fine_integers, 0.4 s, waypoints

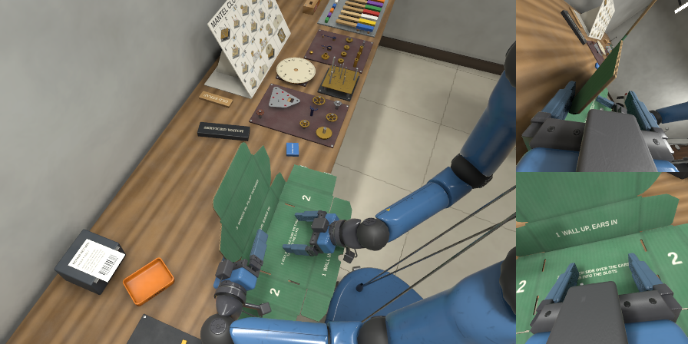R 425 -9 841, 83 0 -55, 0 -100 0, 94. L 515 114 947, 13 -98 -14, -65 -19 74, 94. Base. Camera 350 492 1806, 20 -55 -81, -93 -36 1
42496,-897,84103,-27681,71,-14853,9381,51515,11435,94721,16728,-5148,6375,9379,0,0,0

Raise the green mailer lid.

42396,-1116,83292,-27853,98,-14531,9381,46339,11570,94331,16196,-7284,8483,9351,-15,-8,0
